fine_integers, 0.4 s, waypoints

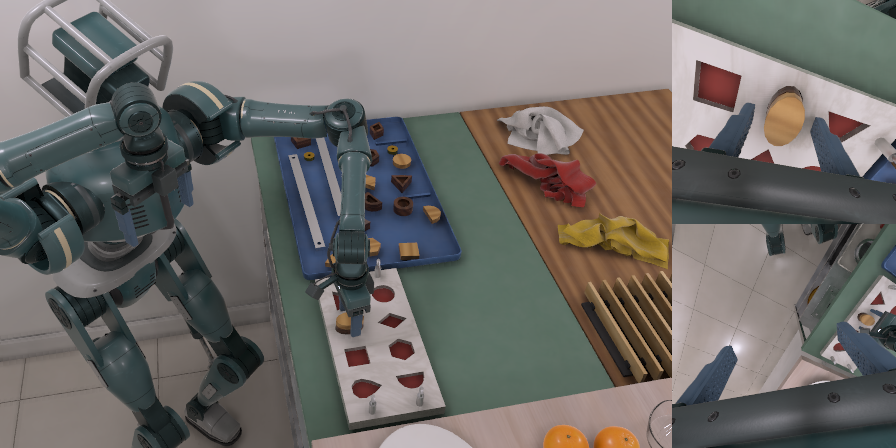R 325 -136 443, 0 0 -100, 0 100 0, 110. L 509 147 56, 0 0 -100, -82 57 0, 62. Base. Camera 1082 -656 1239, -44 58 -68, 79 61 0
32504,-13585,44269,0,-31412,-2,11000,50860,14654,5640,-14621,27751,16,6248,0,0,0

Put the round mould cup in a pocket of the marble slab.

32488,-13555,44257,1,-31413,-1,11000,49520,18732,9633,-14870,27624,13,6248,-5,-1,0
